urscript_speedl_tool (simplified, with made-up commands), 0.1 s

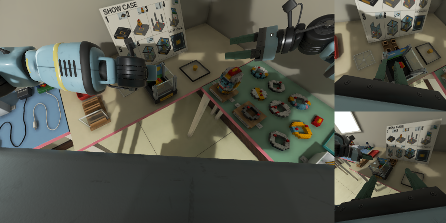R 224 275 414, -83 41 37, 41 0 91, 80. L -91 373 395, -1 69 72, 100 1 0, 21. Base. Head 3 60. Camera 526, 0 87 50, 100 0 0

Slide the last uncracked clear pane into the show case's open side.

right: speedl(in_tool([0.000, 0.000, 0.000, 0.00, 0.00, 0.00]), a=5)
right: rq_move(70)
left: speedl(in_tool([-0.085, -0.139, -0.082, -0.52, -0.02, 0.50]), a=5)
left: rq_move(206)
set_base([0.000, 0.000, 0.00])
set_head([0.00, 0.00])
